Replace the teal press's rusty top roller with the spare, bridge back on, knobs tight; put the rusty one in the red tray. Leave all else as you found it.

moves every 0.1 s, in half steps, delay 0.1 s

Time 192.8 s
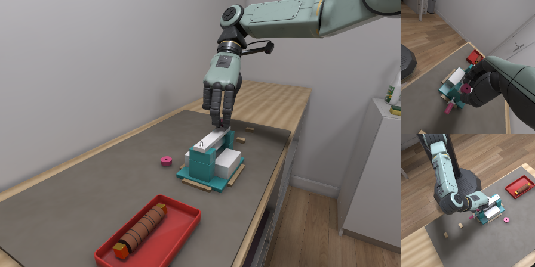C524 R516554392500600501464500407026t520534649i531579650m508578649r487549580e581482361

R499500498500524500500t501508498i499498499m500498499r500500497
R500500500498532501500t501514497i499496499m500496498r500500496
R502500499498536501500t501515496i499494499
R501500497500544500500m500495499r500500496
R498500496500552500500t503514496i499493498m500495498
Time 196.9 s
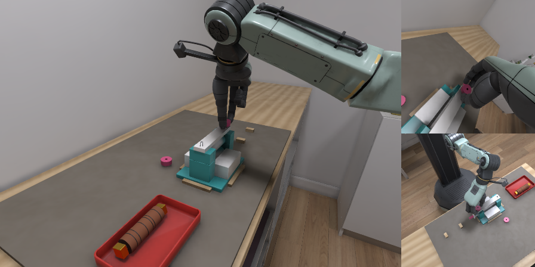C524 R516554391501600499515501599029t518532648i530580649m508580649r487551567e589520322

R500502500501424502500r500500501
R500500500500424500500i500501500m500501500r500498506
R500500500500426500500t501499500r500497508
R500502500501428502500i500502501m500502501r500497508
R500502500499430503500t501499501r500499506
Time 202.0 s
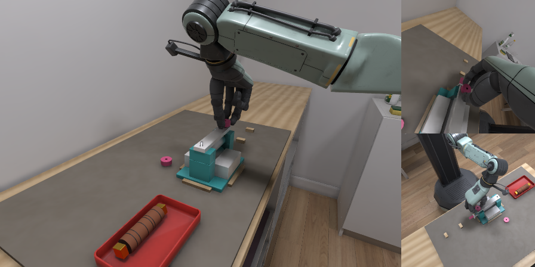C524 R516555391500600500563500578021t517536648i531576650m507576649r487551568e577509326

hold
Rt505511497i499496499m500495498
R499498503500498500500t502504499i500499499m500498499
R501498502500486500500t500499500i500501500m500501500
R501498502500472500500
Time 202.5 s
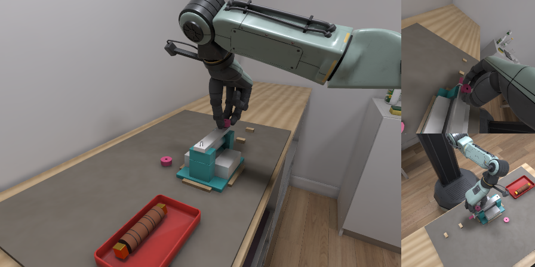C524 R516555391500600500563500578022t517535648i530577649m507576649r487551567e577508327

R498500501500452500500i500501500m500501500
R500500500500434500500t501500500i500501500m500501500
R502500499501426502500t500498500i500503500m500503500
R503500501501422502500t499496500i500504501m500505500
R502500499500422500500t499496499i500502500m500504500
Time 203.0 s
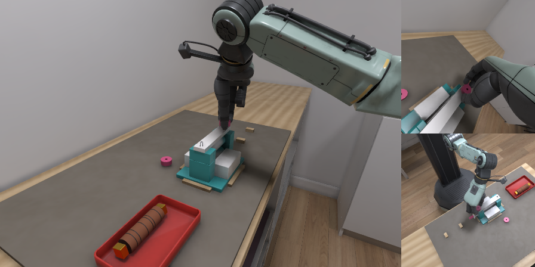C524 R516555391500600500511500599028t517532649i530580649m507579649r487551567e588519323

R500500500501426502500t501497500i500501500r500498505
R500502500501428502500t502499500i500501500r500497507
R500502500500430500500r500498509
R500500500498430501500t502501500m501500500r500499507
R500500500499430503500r500500505
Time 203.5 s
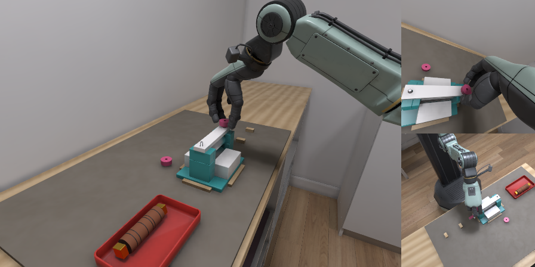C524 R516554391501600501438500578034t519529648i530582650m508582650r487548577e603528323

R500502500499430503500
R500500500498430501500
R501500502498432501500
R501502502498430501500
R500500500498428501500
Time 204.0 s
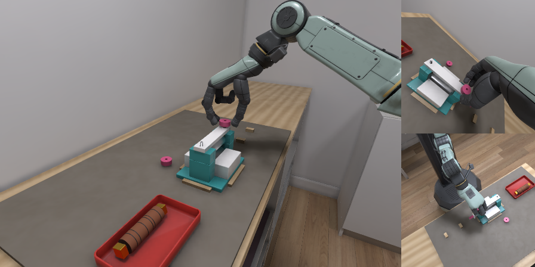C524 R516555391500600501404500529034t519530648i530582650m508582649r487548579e606526330

R500500500497428499500
R500500500497426499500
R500500500497422499500
R499500498497432499500
R500498500497448499500
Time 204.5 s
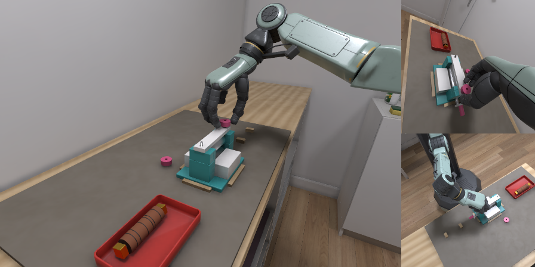C524 R516555391500600501409500459034t519530648i530582650m508582649r487548579e599516344

R502498499498468501500
hold
hold
hold
hold
